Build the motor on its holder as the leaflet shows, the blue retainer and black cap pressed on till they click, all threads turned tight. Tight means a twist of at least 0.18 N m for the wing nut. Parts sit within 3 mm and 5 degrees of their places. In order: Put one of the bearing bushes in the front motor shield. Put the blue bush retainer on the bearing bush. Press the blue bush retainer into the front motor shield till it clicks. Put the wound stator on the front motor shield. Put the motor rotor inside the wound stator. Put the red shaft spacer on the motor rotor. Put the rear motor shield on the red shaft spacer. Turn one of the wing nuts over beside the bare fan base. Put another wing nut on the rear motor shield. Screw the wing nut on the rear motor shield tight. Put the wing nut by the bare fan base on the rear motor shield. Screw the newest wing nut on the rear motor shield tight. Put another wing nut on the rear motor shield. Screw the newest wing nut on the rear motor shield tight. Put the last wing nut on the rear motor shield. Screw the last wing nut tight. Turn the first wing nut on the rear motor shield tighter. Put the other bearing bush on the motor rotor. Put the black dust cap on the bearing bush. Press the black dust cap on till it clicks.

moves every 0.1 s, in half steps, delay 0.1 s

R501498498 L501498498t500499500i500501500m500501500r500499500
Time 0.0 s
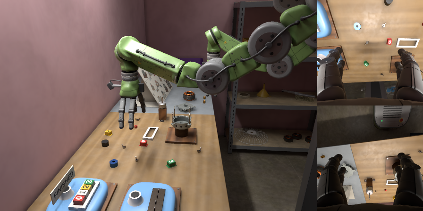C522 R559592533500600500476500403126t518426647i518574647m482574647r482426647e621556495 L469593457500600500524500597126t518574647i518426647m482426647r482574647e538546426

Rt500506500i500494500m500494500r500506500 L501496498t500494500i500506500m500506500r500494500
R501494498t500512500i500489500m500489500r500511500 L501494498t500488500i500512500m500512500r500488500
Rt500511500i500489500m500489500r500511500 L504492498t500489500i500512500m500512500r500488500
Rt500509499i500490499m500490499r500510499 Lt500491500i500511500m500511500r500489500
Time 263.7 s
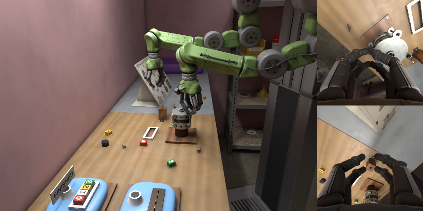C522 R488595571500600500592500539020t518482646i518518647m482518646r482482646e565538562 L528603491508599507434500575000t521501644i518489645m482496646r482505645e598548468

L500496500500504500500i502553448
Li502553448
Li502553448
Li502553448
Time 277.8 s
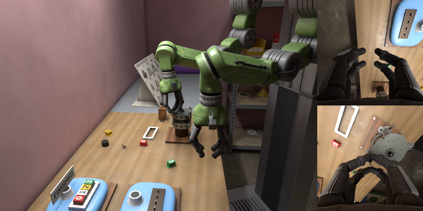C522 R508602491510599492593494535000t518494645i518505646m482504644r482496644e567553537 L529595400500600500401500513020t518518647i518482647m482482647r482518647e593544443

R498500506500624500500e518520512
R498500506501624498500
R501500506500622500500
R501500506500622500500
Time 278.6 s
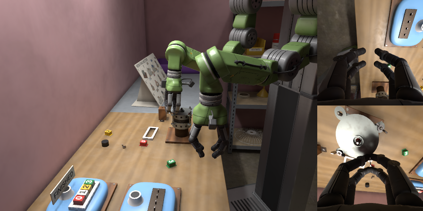C522 R507602492490599493505494400000t518494645i518505646m482504644r482496644e573562539 L529595400500600500401500513020t518518647i518482647m482482647r482518647e593543443

R503500505500622500500
R505500504500622500500
R505500504500624500500
R506500502499624502500
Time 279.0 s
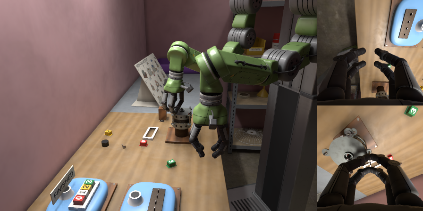C522 R507602493488599504427494432000t518494645i518505646m482504644r482496644e573563537 L529595400500600500401500513020t518518647i518482647m482482647r482518647e593543443

R506500502499622502500
R504500501500622500500
R504500501500614500500t500532477i501454460m500458463r500543463
R503498500500574500500t500512494i500481491m500482491r500518491
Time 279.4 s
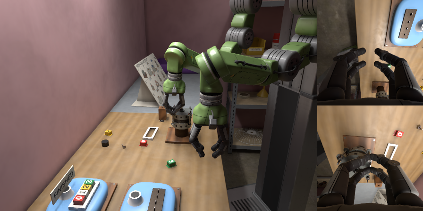C522 R508602493495599511401494514000t518494645i518505646m482504644r482496645e570562533 L529595400500600500401500513020t518518647i518482647m482482647r482518647e593543443

R502498501t500499500i500500501m500500501r500500501
Rt500499500i500501500m500501500r500499500
Rt500499499i500502499m500501499r500499499
R500500503500500500500t500499499i500502499m500501499r500499499
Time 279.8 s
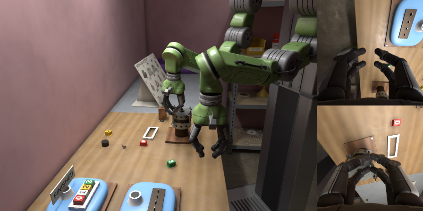C522 R509602493498599512407494535000t518491646i518507647m482507646r482493646e568562532 L529595400500600500401500513020t518518647i518482647m482482647r482518647e593543443

Rt500495500i500507500m500505500r500495500
Rt501487501i500514501m500512501r500488501
Rt501487501i500512501m500512501r500488501
Rt500493501m500509501
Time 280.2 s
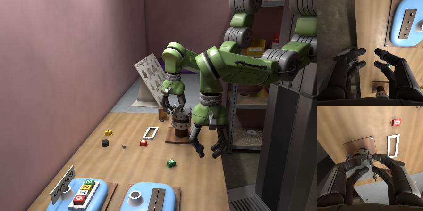C522 R508602493498599512407494535018t518482646i518516647m482514646r482486646e568562532 L529595400500600500401500513020t518518647i518482647m482482647r482518647e593543443

Rt500499501
Rm500502500r500498500
Rt500501500
Rm500501500
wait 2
R502496504498450499500
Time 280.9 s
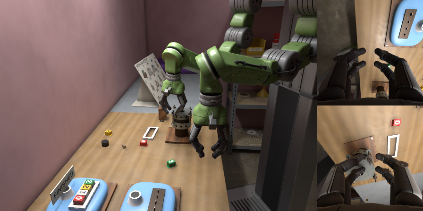C522 R508602493498599512407494535026t519479647i518521647m482521646r482479646e568562532 L529595400500600500401500513020t518518647i518482647m482482647r482518647e593543443

R501494506498400499500
R499494504498380499500
R499496502500378500500
R497498500501378498500
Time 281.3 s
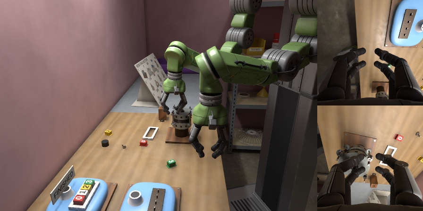C522 R508602493493599510401494491026t519479647i518521647m482521646r482479646e570562534 L529595400500600500401500513020t518518647i518482647m482482647r482518647e593543443

R496500499501378498500
R496500499501378498500
R498500499500378500500
R501498498500378500500
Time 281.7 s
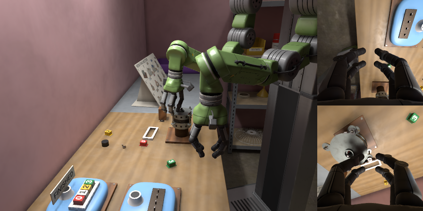C522 R507602493489599501453496412026t519479647i518521647m482521646r482479646e572563537 L529595400500600500401500513020t518518647i518482647m482482647r482518647e593543443

R503500497503376500500e501484508 Le498502499
R503498497502378501500
R503498497502378501500
R504500498500378500500
